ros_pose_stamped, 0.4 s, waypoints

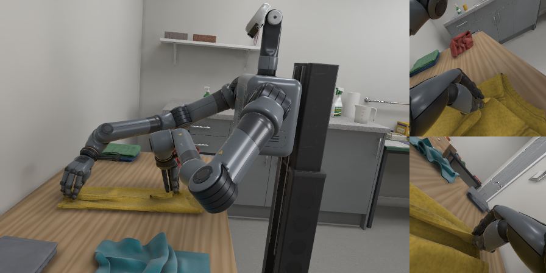R 662 89 816, 20 30 -93, 9 94 32, 0, tips 15 38 124, 24 50 125, 6 49 125, -13 48 121. L 330 -3 826, -21 6 -97, -7 99 8, 0, tips 16 -39 124, 24 -52 125, 6 -51 125, -13 -48 121. Base. Camera 277 1073 1277, -4 -97 -22, -100 2 9
right_pose: {position: {x: 0.6621, y: 0.0892, z: 0.8155}, orientation: {x: 0.062, y: 0.981, z: 0.159, w: 0.092}}
right_gripper: {position: 0.0000}
right_thumb: {thumb_x: 0.0146, thumb_y: 0.0378, thumb_z: 0.1236}
right_index: {index_x: 0.0237, index_y: 0.0499, index_z: 0.1248}
right_middle: {middle_x: 0.0056, middle_y: 0.0491, middle_z: 0.1250}
right_ring: {ring_x: -0.0126, ring_y: 0.0476, ring_z: 0.1207}
left_pose: {position: {x: 0.3296, y: -0.0034, z: 0.8262}, orientation: {x: 0.039, y: -0.993, z: -0.036, w: 0.106}}
left_gripper: {position: 0.0000}
left_thumb: {thumb_x: 0.0160, thumb_y: -0.0390, thumb_z: 0.1238}
left_index: {index_x: 0.0239, index_y: -0.0523, index_z: 0.1254}
left_middle: {middle_x: 0.0056, middle_y: -0.0513, middle_z: 0.1247}
left_ring: {ring_x: -0.0126, ring_y: -0.0477, ring_z: 0.1207}
base: {forward: 0.0000, left: 0.0000, turn_left: 0.000}

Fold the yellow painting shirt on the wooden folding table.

right_pose: {position: {x: 0.6625, y: 0.0884, z: 0.8125}, orientation: {x: 0.062, y: 0.980, z: 0.163, w: 0.092}}
right_gripper: {position: 0.0002}
right_thumb: {thumb_x: 0.0235, thumb_y: 0.0794, thumb_z: 0.1002}
right_index: {index_x: 0.0217, index_y: 0.0239, index_z: 0.1108}
right_middle: {middle_x: 0.0056, middle_y: 0.0354, middle_z: 0.1171}
right_ring: {ring_x: -0.0123, ring_y: 0.0476, ring_z: 0.1207}
left_pose: {position: {x: 0.3289, y: -0.0041, z: 0.8191}, orientation: {x: 0.039, y: -0.993, z: -0.036, w: 0.106}}
left_thumb: {thumb_x: 0.0234, thumb_y: -0.0808, thumb_z: 0.0994}
left_index: {index_x: 0.0218, index_y: -0.0255, index_z: 0.1112}
left_middle: {middle_x: 0.0056, middle_y: -0.0393, middle_z: 0.1176}
left_ring: {ring_x: -0.0130, ring_y: -0.0482, ring_z: 0.1207}
base: {forward: 0.0001, left: 0.0000, turn_left: 0.000}
